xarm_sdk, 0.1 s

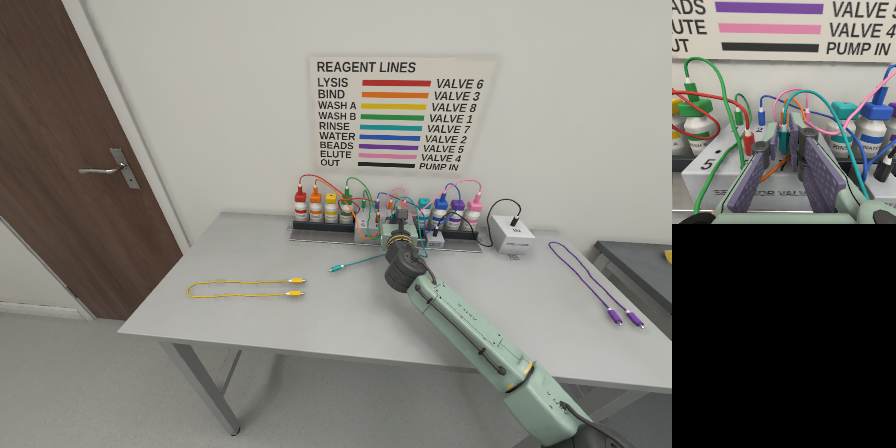R 874 -100 955, 100 0 -8, 0 -100 1, 13. Base. Head 6 36. Camera 243 9 1364, 81 8 -58, 10 -100 0
arm.set_servo_cartesian([873.6, -99.8, 955.4, 170.9, -85.4, 9.2])
arm.set_gripper_position(92)
base.move(0.0, 0.0, 0.0)
head.move(5.7, 35.6)

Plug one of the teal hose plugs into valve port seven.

arm.set_servo_cartesian([873.6, -99.8, 943.4, 173.5, -84.7, 6.6])
arm.set_gripper_position(0)
base.move(0.1, -0.2, 0.0)
head.move(5.7, 35.7)
